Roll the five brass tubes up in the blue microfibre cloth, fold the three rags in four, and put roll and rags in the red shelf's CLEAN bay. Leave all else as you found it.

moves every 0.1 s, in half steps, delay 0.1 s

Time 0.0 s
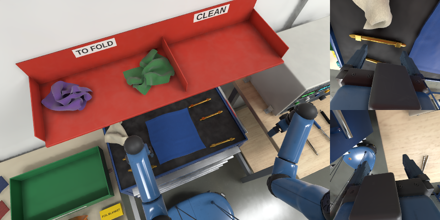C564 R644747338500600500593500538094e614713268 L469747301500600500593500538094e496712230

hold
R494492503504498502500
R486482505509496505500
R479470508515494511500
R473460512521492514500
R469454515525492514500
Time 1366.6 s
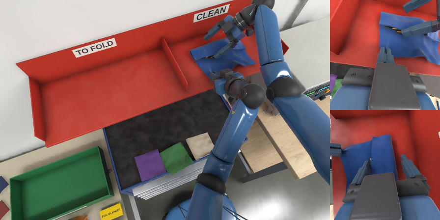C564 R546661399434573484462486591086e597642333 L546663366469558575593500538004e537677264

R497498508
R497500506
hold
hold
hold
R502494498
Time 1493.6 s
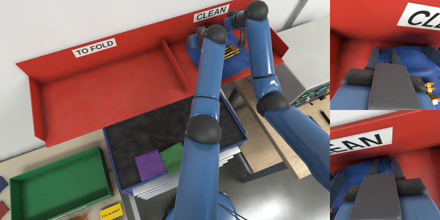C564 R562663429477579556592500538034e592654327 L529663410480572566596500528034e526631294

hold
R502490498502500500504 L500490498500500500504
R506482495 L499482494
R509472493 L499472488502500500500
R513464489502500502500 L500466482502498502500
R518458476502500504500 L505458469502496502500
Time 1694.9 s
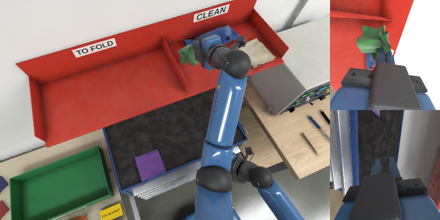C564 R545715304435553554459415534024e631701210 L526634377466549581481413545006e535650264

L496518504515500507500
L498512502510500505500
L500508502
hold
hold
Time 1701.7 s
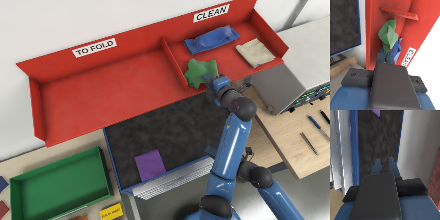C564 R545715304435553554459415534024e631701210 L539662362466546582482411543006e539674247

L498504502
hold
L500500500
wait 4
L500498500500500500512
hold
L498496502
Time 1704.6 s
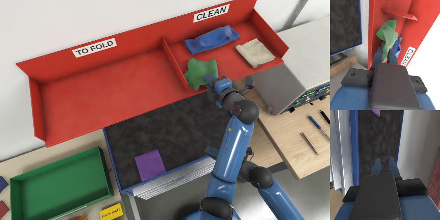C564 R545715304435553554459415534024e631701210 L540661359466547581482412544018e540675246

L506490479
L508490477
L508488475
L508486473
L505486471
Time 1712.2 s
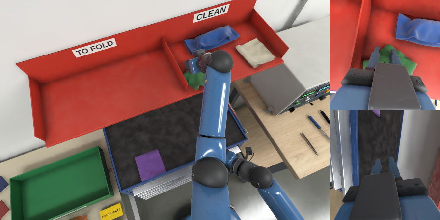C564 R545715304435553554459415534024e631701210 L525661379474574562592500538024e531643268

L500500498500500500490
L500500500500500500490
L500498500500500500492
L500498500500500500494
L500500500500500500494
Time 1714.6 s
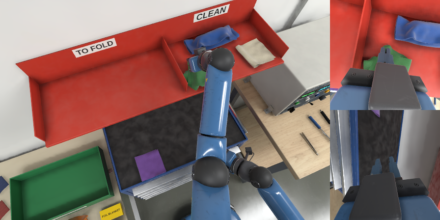C564 R545715304435553554459415534024e631701210 L526658379474574562592500538002e531641268

L508466497504498502500
L510466497504500502500
L508468497504500502500
L508468495506500501500
L508468495506500501500
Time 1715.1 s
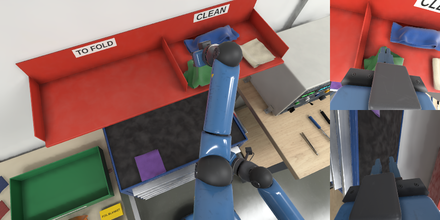C564 R545715304435553554459415534024e631701210 L528649378473572564592500539002e533639269

L508474495504500502500
L506480497502500502500
hold
hold
L500498500
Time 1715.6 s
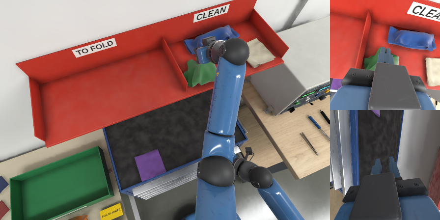C564 R545715304435553554459415534024e631701210 L529643378472570566592500539002e534639269

hold
hold
hold
hold
L502484496506500501500
L503468492510500505500
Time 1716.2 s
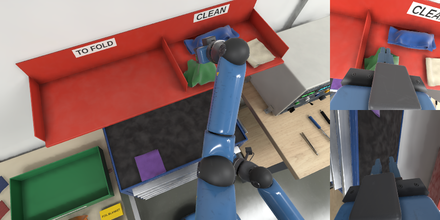C564 R545715304435553554459415534024e631701210 L529642378472569567592500539002e535639269

L505452486513500507500
L507440483517500507500
L506436481519500506500
L506438479519500508500
L507442471519500508500
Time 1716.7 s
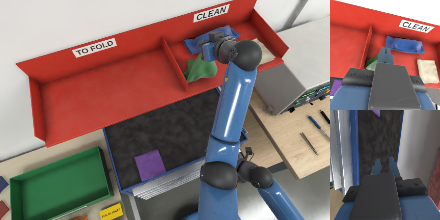C564 R545715304435553554459415534024e631701210 L531628373469557576592500538002e537643267

L507448463517500507500
L504454457517500507500
L504454453517498509500
L506458451517498509500
L506458451517500507500
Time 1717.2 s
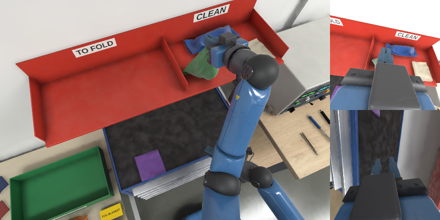C564 R545715304435553554459415534024e631701210 L533614362465541584592500538002e540650263

L506466449515500507500
L503478447512500505500
L499494444510498503500
L499506440506498503500
L498512438504500504500
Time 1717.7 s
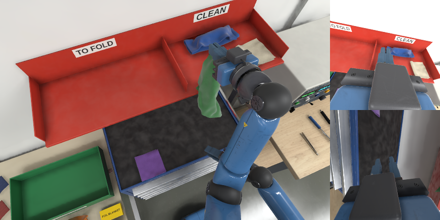C564 R545715304435553554459415534024e631701210 L534608347463528589592500538002e543659257

L498514438504500502500
L497518442504500502500
L497526446
L498536452502498500500
L498542458
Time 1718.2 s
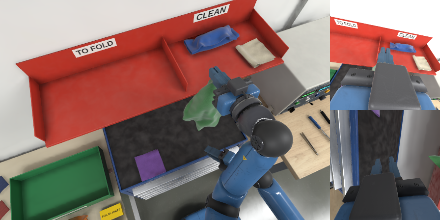C564 R545715304435553554459415534024e631701210 L533613331463524590593500538002e544671248

L497538468
L498528476
L499516488
hold
L500500500
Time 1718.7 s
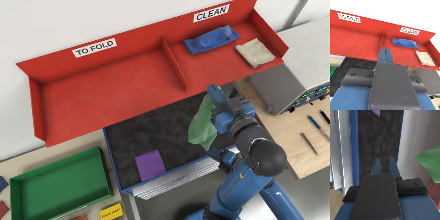C564 R545715304435553554459415534024e631701210 L533621324463524590592500539002e543679240

hold
hold
hold
hold
hold
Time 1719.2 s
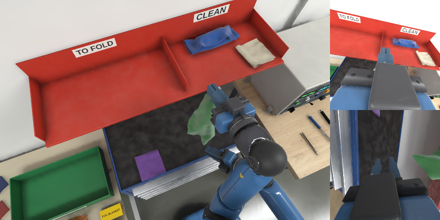C564 R545715304435553554459415534024e631701210 L533621324463524590592500539002e543679240

hold
hold
hold
hold
hold
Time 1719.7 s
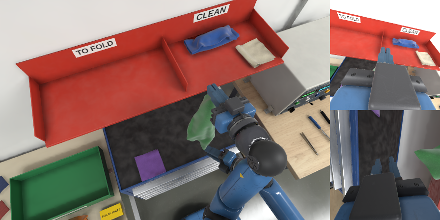C564 R545715304435553554459415534024e631701210 L533621324463524590592500539002e543679240

hold
hold
hold
hold
hold
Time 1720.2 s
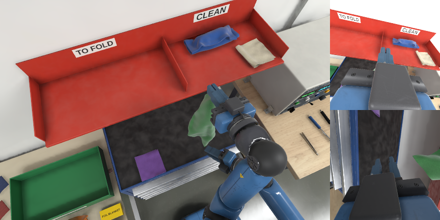C564 R545715304435553554459415534024e631701210 L533621324463524590592500539002e543679240

hold
hold
hold
hold
hold
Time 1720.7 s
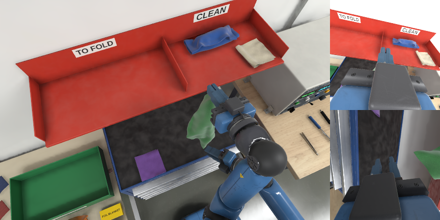C564 R545715304435553554459415534024e631701210 L533621324463524590592500539002e543679240

hold
hold
hold
hold
hold
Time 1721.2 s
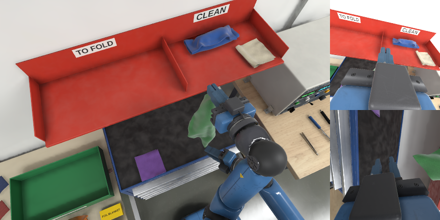C564 R545715304435553554459415534024e631701210 L533621324463524590592500539002e543679240

hold
hold
hold
hold
hold
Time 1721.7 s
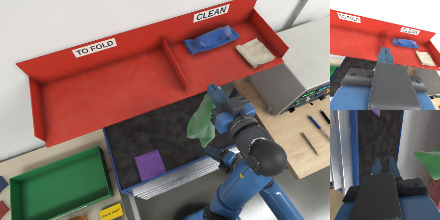C564 R545715304435553554459415534024e631701210 L533621324463524590592500539002e543679240

hold
hold
hold
hold
hold
hold
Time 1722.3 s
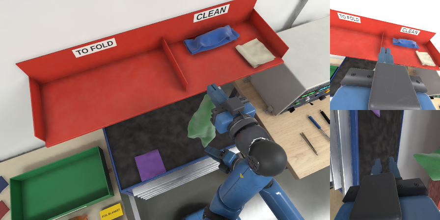C564 R545715304435553554459415534024e631701210 L533621324463524590592500539002e543679240

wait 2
R508494501494502505516
R518488502487504509500
R526482502481506512500
R530478501479510514500
R532476503477510516500
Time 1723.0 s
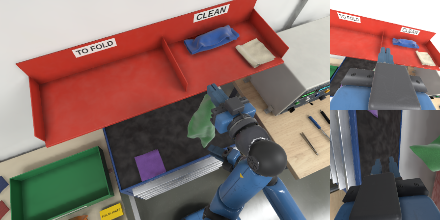C564 R549713304433554551465416542024e630701209 L533621324463524590592500539002e543679240

R532478503475510516500
R533478505475510516500
R533478505477510516500
R533476505477512516500
R531476505475512516500
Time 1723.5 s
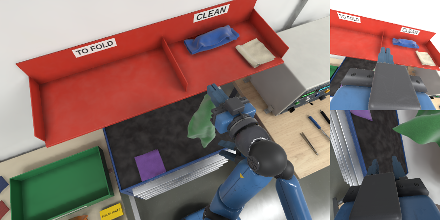C564 R558707305429554546484424563040e627702208 L533621324463524590592500539002e543679240

R525472508477510516500
R517470511477510516500
R511468515475510516500
R510466517475510516500
R508466517477510516500
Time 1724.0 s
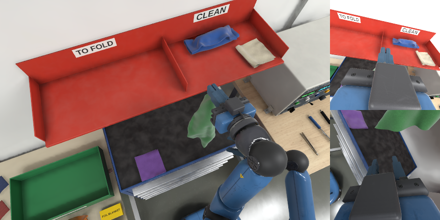C564 R564699308426552541502440580040e623703213 L533621324463524590592500539002e543679240

R508466517477512516500
R508464517477512516500
R508464517477510516500
R508464517476510518500
R508464519476510518500
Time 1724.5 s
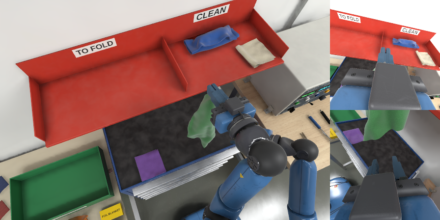C564 R566689313422549538519461590040e620703224 L533621324463524590592500539002e543679240

R508466517477510516500
R508466517477510516500
R508464517477510516500
R508466517477510516500
R505472514481508514500
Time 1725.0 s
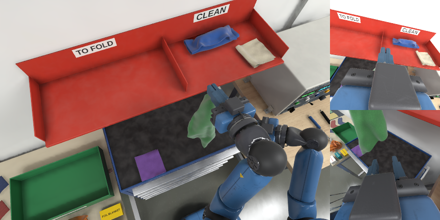C564 R569679318418544535533487594040e620703235 L533621324463524590592500539002e543679240

R505478510487506509500
R503488506492504505500
R500496502
hold
hold
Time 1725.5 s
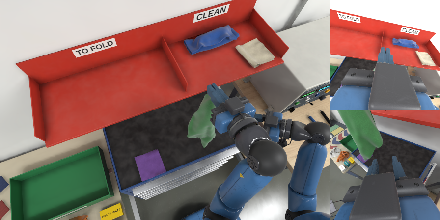C564 R570675321416542534538500592040e620702240 L533621324463524590592500539002e543679240

R500500500500498500500 L500500498500506500500
R500500502500494500500 L500500498500514500500
R501500506500492500500 L500500496500520500500
R501500506500490500500 L497500494500524500500
R501500506500490500500 L497500494500526500500
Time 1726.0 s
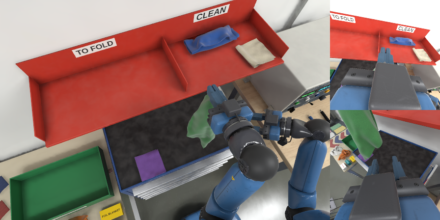C564 R570675322415542530534500594040e620702242 L533621323473524593596500528002e540681240

R499500506500490500500 L499498494500526500500
R501500506500488500500 L499498494500526500500
R501500506500488500500 L499500494500526500500
R501500506500490500500 L499500492500526500500
R501500506500490500500 L499498492500526500500
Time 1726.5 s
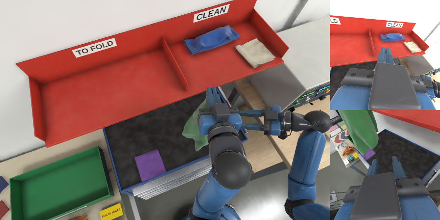C564 R570675323412542521523500597040e621700248 L532621322497524597600500503002e531683239

R501500506500490500500 L499500492500526500500
R501500506500490500500 L499500492500526500500
R501500506500490500500 L499500492500526500500
R501498506502488500500 L499500490500526500500
R500500504500488500500 L499500492500526500500
